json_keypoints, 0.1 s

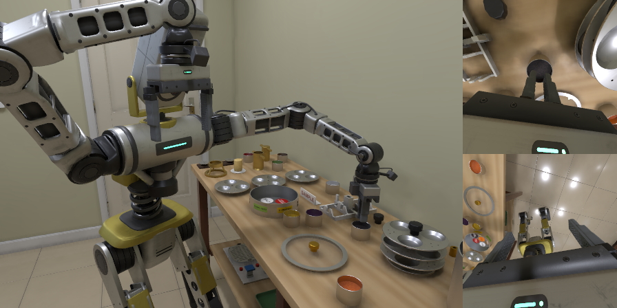R 317 -126 433, 0 0 -100, 0 -100 0, 110. L 458 454 75, 0 0 -100, 64 -76 0, 16. Base. Camera 803 -492 557, -67 69 -28, 72 69 -2
{"right": {"points": [317.3, -125.5, 552.6, 317.3, -60.6, 432.6, 317.3, -190.6, 432.6]}, "left": {"points": [458.4, 454.2, 195.3, 470.0, 440.4, 75.3, 446.8, 467.9, 75.3]}, "base": [0.0, 0.0, 0.000]}

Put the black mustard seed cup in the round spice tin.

{"right": {"points": [317.4, -125.5, 552.5, 317.4, -60.5, 432.5, 317.4, -190.5, 432.6]}, "left": {"points": [457.5, 454.8, 183.3, 469.2, 441.0, 63.3, 446.0, 468.5, 63.2]}, "base": [-0.3, 0.0, 0.000]}
